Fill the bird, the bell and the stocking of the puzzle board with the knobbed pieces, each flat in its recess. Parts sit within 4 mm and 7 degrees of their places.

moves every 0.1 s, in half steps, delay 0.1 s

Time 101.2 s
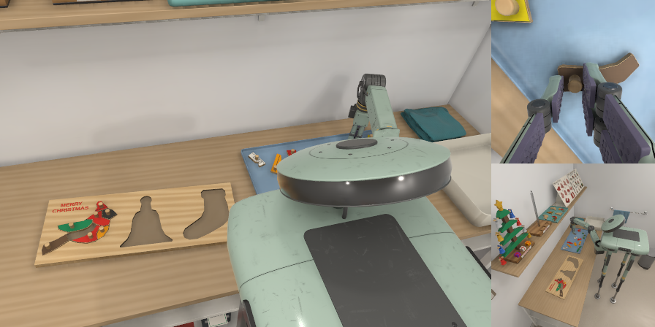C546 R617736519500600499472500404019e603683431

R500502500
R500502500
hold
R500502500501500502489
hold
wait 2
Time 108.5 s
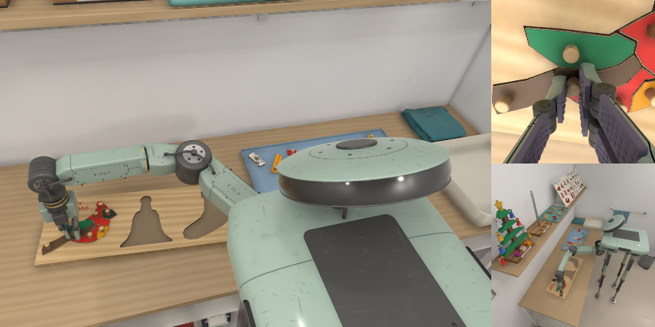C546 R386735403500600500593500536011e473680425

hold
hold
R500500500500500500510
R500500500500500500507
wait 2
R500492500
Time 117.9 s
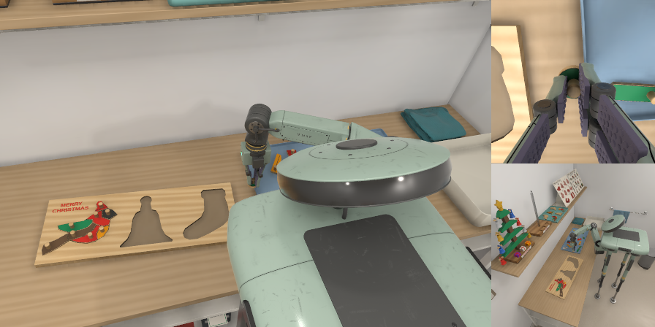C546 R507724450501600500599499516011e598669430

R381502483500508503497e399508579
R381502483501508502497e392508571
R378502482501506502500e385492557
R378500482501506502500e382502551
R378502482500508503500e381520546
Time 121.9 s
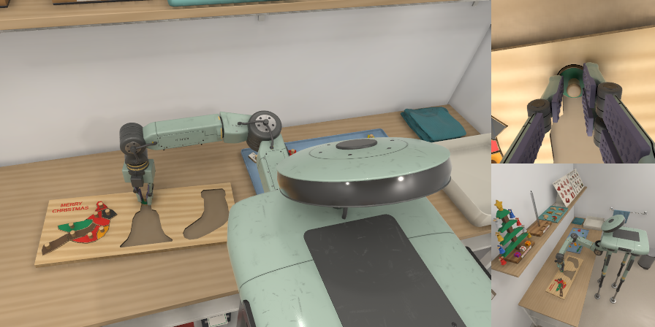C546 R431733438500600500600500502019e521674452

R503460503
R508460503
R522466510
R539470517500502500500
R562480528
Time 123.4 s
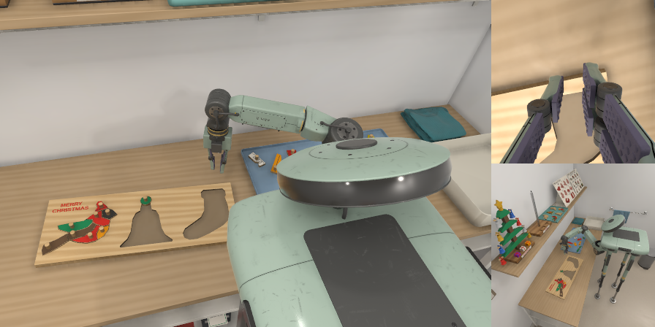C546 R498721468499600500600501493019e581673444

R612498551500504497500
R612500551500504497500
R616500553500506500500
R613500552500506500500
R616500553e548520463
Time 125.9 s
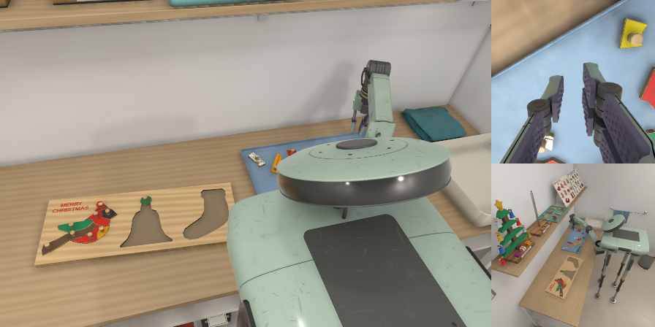C546 R618724522500600500597500476019e597681436

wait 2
B500499500
B500494500
B500485500
B500475500
B500469500
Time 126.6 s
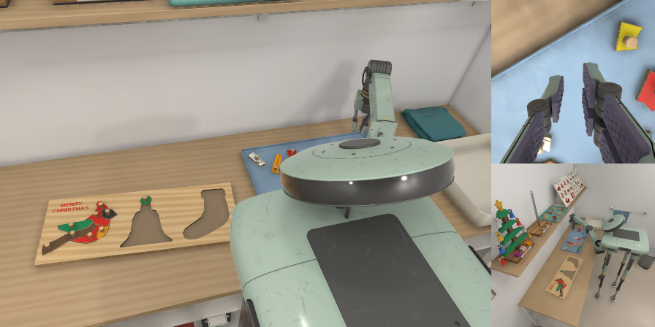C546 R621723523500600500597500476019e603681437

B500468500
B500470500
B500475500
B500485500
hold
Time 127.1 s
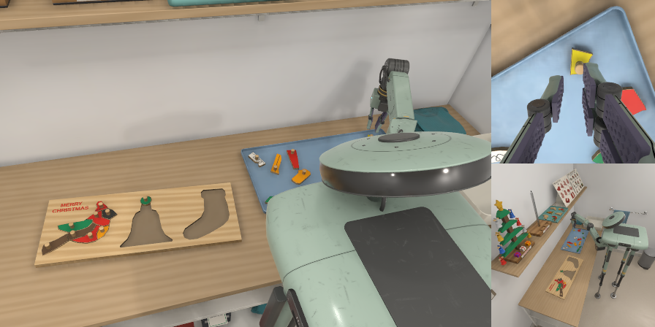C546 R638724527500600500597500476019e617681441

hold
hold
hold
hold
hold
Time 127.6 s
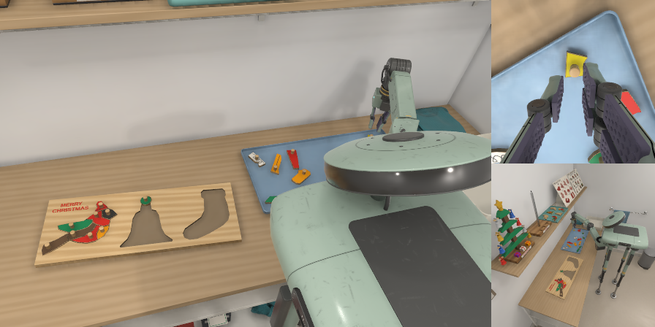C546 R637724527500600500597500476019e616681441

R500512500
R500524500
R502532499
R499534498
R499526498
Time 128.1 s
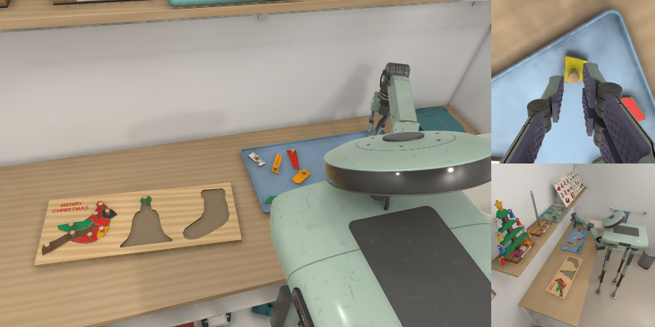C546 R637730527500600500597500476019e619684440

R500518500
R500520500
R500528500
R500524500
R500514500
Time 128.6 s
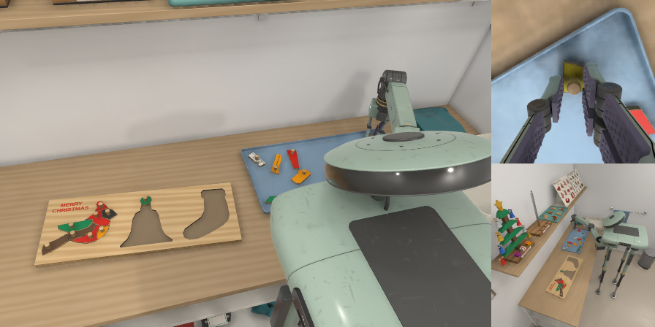C546 R637736527500600500597500476019e621687439

R500506500
hold
hold
R500502500500500500491
R500502500500500500491
R500502500500500500491
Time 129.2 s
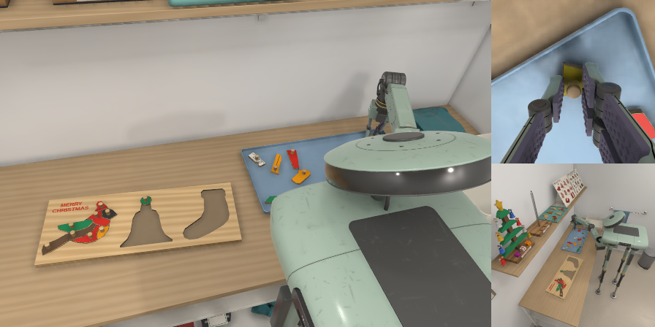C546 R637736527500600500597500476012e621687439

R500502500500500500496
hold
R500502500500500500497
R500492500500500500497
R500474500500500500497
R497460500500500500497
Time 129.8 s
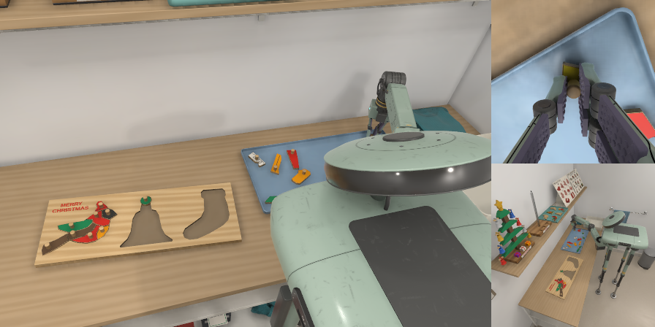C546 R637734527500600500597500476011e620686439

R492458497500498500497
R478468490500494500497
R462478481500488500497
R442486471500482500504
R420490461498476501500
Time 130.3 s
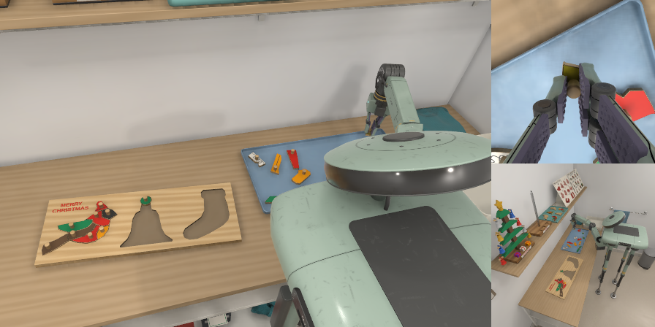C546 R629727523501600501599499484011e624682434

R400494453498472501500
R390496448498468501500
R383498443498466501500
R383496443498466504500
R380496443497464503500
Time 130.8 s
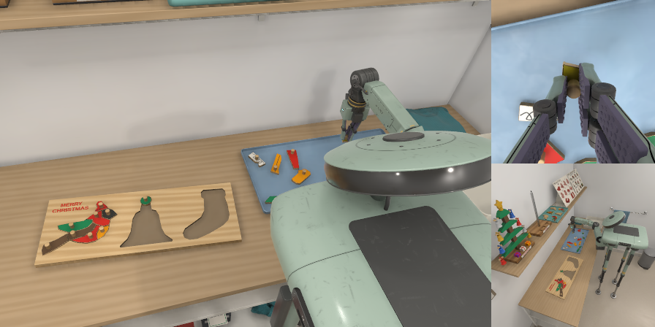C546 R599725509501600501599499514011e631680425

R383496446498466501500
R382498444498466501500
R379498441498464501500
R377498443498464501500e480500526
R383498446498466501500e472504535
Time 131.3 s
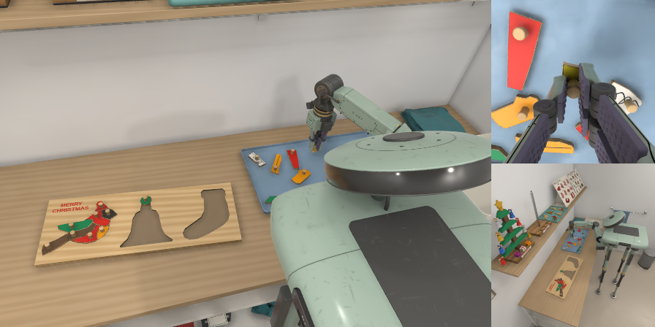C546 R568725494501600501589499545011e628678428

R379498444498466501500
R380498443498466501500
R383498446498466501500
R382500444498464501500
R384502445498466501500
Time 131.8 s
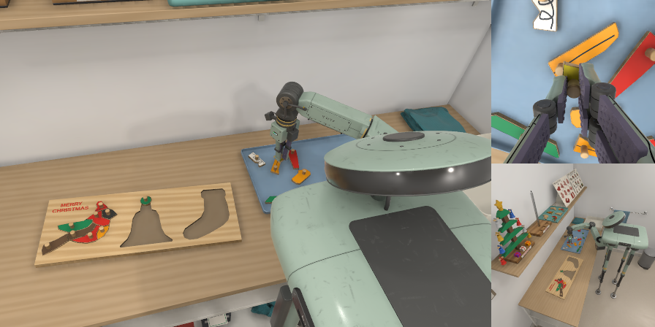C546 R535724478501600500570499571011e616676440

R384500445500466503500
R384500445500466503500
R384502445500466500500
R382502444500466500500
R380502443498466501500
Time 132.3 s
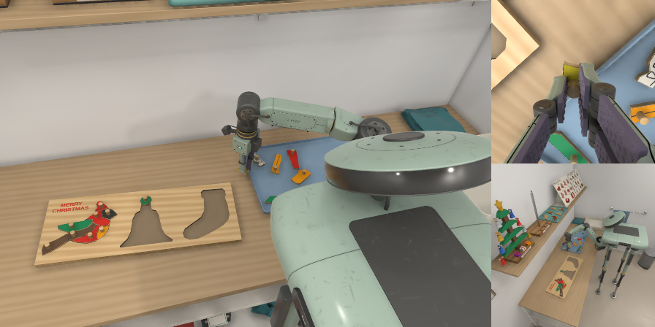C546 R503725463501600501544499590011e592674453

R384502445498466501500
R384504445500466503500
R383504446501466502500e384506520
R382502444501466502500
R383504446500466503500
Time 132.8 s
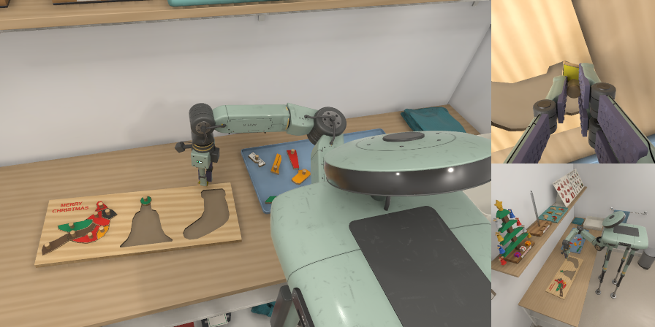C546 R472725448501600500513500599011e560674459

R382504444500466503500
R386504446501466502500
R394506449501468502500
R405506456500472503500
R427508468500480503500
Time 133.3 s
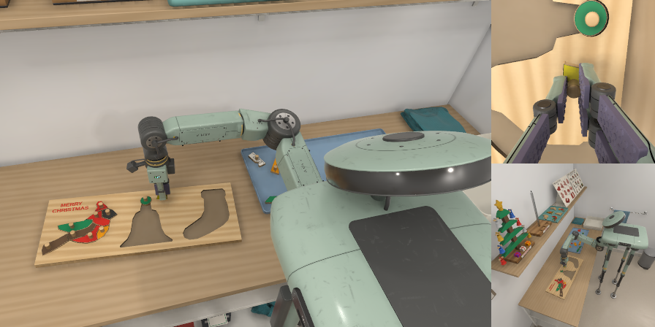C546 R440727433500600500481500598011e529675454

R449508478500486500500
R471510488500490500500
R485506495
hold
R500500500
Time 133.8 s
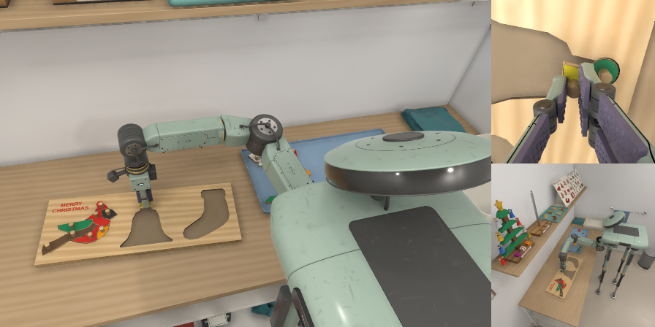C546 R434728430500600500475500597011e521677451

hold
R500500500
R500502500
R500506500
R498510501
R498512501501502502500
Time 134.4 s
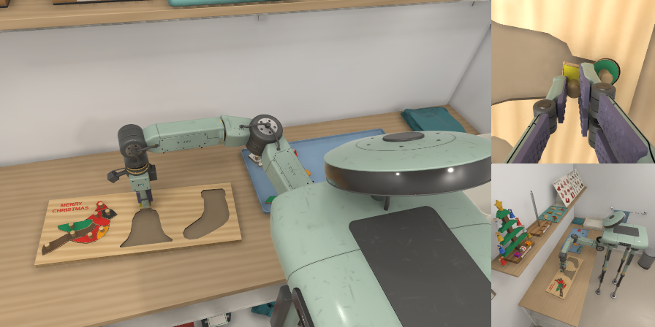C546 R434730430500600500475500597011e521677451

R500512500
R501512502
R501512502
R500512500
R500512500
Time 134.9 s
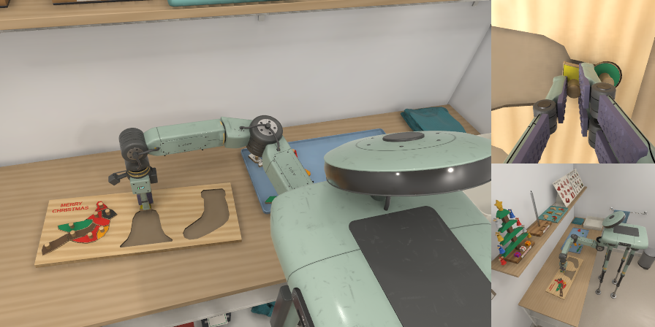C546 R434733430500600501476499597011e522678452

R500510500
R500508503
R500506506
hold
hold
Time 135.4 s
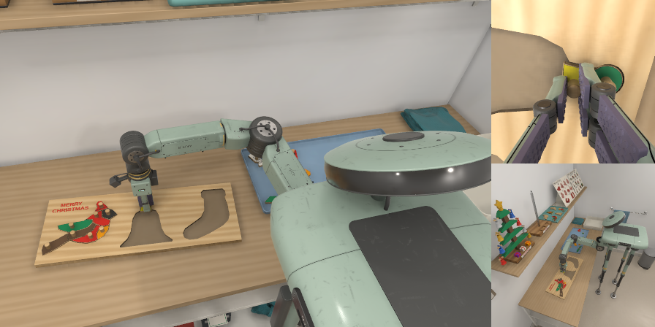C546 R434735431500600501476499597011e522680452

hold
R500500500500500500510
R500500500500500500508
hold
hold
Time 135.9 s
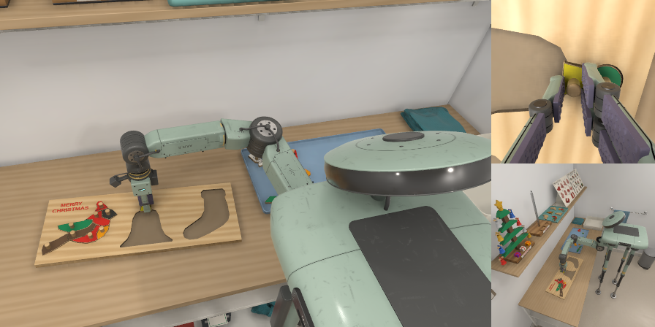C546 R434735431500600501476499597019e522679452

R500490500
R500472500
R501464502
R507470502
R519484510499504498500
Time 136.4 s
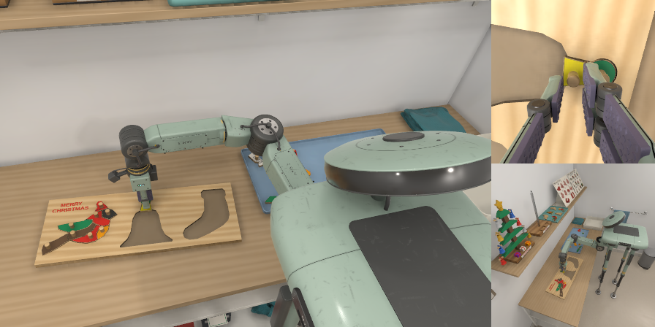C546 R435729431499600501476499597019e522677452

R536490516499510498500
R555494526500516500500
R576494535500520500500
R592494544500526500500
R602494546500528500500e606498524
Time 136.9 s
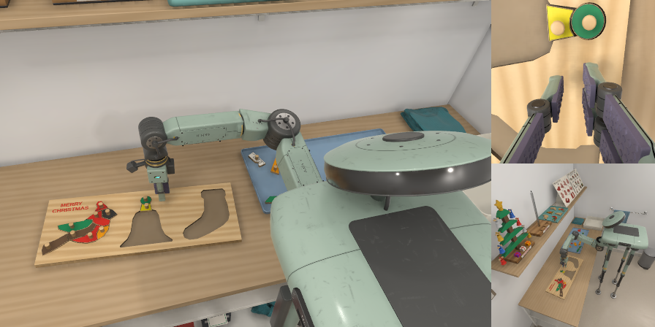C546 R451727439499600501492499600019e540674457

R607496549499530498500
R607496549499528498500
R609496551499528498500
R607498549499530498500
R606500548499530498500
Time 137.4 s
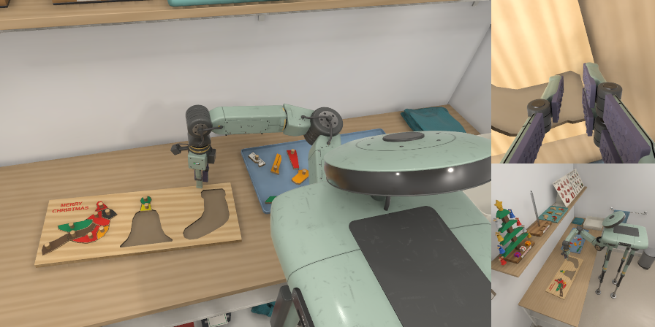C546 R483726453499600500522500598019e571674459

R609500551499530498500
R609502551499528498500
R606504551500528497500
R606504551502528499500
R607504549500530500500e588516460
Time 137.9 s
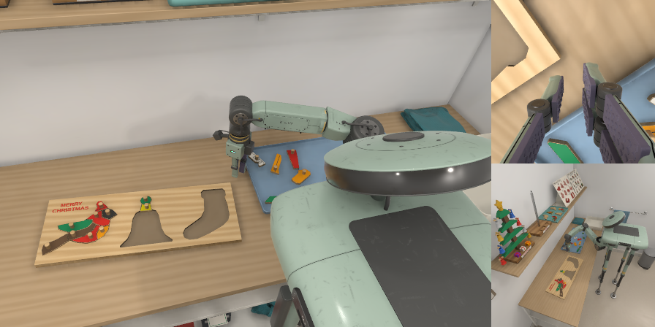C546 R510726466499600501545500589019e599675451

R605506546499528498500
R599510546500526497500
R584510541502524499500
R569512533500520500500
R548512521500512500500
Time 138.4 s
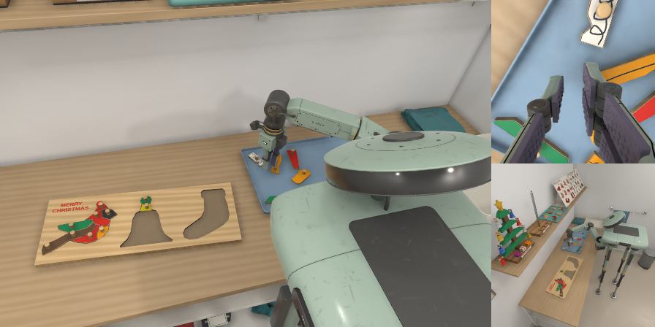C546 R535729477499600500565500576019e617679440

R528512513500506497500
R514510507500504497500
hold
hold
hold
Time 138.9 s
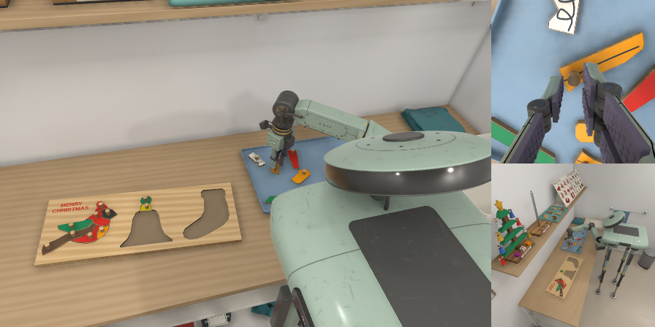C546 R539731479500600500567500574019e619680439

hold
R500518500
R498534501
R500530503
R500518500
hold
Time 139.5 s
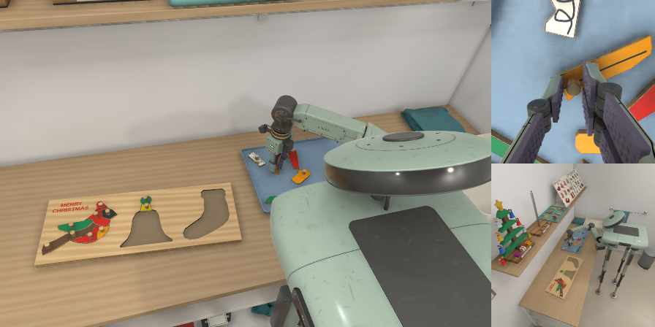C546 R539736479500600500567500574019e619683439

hold
R500502500500500500491
R500502500500500500491
R500502500500500500491
R500502500500500500492
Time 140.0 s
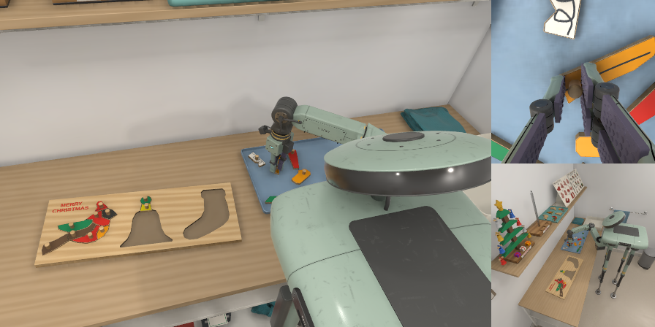C546 R539736479500600500567500574011e619683439

hold
hold
R500498500
R500484500
R500466500
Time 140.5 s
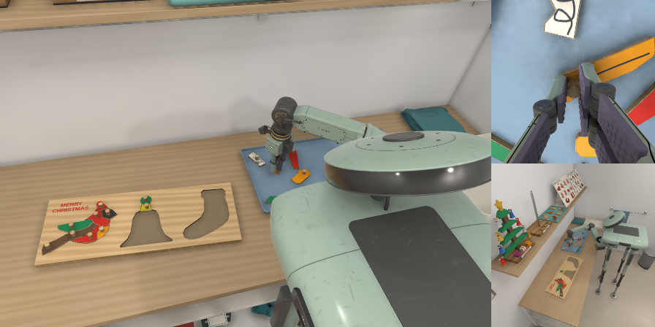C546 R539735479500600500567500574011e619682439

R496460495
R489462491500498500500
R477472483500496500500
R461480471500494500500
R440488457500490500500
